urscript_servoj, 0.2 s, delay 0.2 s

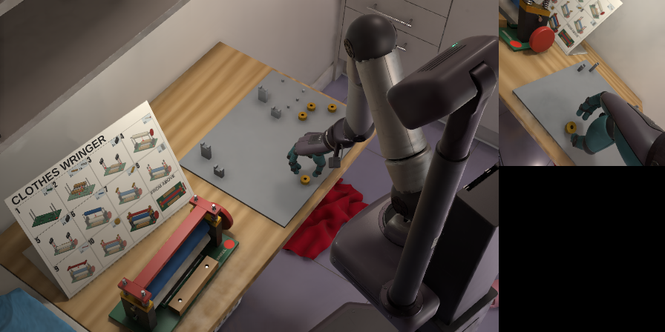R joints 3 37 -16 134 -63 -39 22, 406 -10 59, 0 0 -100, 86 51 0, 34, tips 15 22 125, 24 71 126, 6 71 126, -10 40 66, -22 39 59. Torso joints 710. Base. Camera -411 837 1534, 49 -39 -78, -62 -78 0
servoj([0.0563, 0.6389, -0.2708, 2.3390, -1.1059, -0.6765, 0.3893])
rq_move(165)
set_thumb([0.015, 0.022, 0.125])
set_index([0.024, 0.071, 0.126])
set_middle([0.006, 0.071, 0.126])
set_ring([-0.010, 0.040, 0.066])
set_little([-0.022, 0.039, 0.059])
set_torso([0.710])
set_base([0.000, 0.000, 0.0000])

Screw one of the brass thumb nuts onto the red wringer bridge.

servoj([0.0533, 0.6597, -0.2698, 2.3347, -1.0813, -0.6859, 0.3683])
